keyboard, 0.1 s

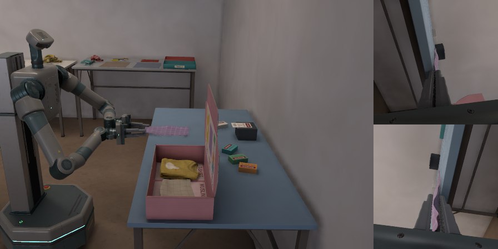R -238 741 1864, 98 0 18, 0 100 0, 15. L -230 748 1983, 98 0 -17, 0 -100 -1, 2. Base. Camera 752, 1 34 94, 100 -3 0

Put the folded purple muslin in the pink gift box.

R> f1 x3 L> x2
